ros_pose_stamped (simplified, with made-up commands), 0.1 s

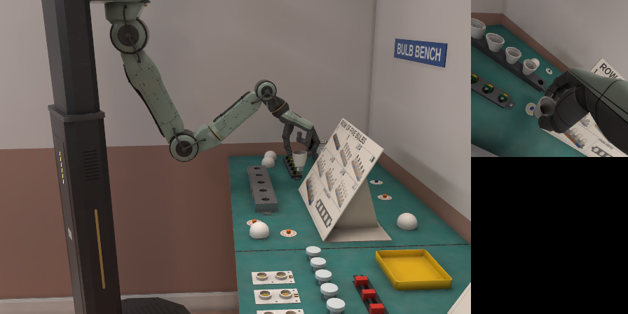R 602 -237 134, 1 -1 -100, 87 -49 2, 48, tips 20 22 149, 31 89 150, 8 90 150, -14 51 68. Base. Camera -460 -1529 593, 50 82 -28, 85 -52 -2
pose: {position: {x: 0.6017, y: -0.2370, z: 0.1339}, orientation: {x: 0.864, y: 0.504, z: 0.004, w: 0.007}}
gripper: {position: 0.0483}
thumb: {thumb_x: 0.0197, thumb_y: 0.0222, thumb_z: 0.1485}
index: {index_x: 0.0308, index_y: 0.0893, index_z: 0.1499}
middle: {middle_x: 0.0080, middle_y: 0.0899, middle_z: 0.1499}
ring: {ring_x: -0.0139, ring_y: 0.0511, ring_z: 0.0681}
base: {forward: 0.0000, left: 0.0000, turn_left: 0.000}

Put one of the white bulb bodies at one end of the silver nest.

pose: {position: {x: 0.5505, y: -0.2508, z: 0.1338}, orientation: {x: 0.864, y: 0.504, z: -0.001, w: 0.001}}
gripper: {position: 0.0333}
thumb: {thumb_x: 0.0200, thumb_y: 0.0333, thumb_z: 0.1473}
index: {index_x: 0.0297, index_y: 0.0840, index_z: 0.1496}
middle: {middle_x: 0.0079, middle_y: 0.0832, middle_z: 0.1486}
ring: {ring_x: -0.0141, ring_y: 0.0515, ring_z: 0.0681}
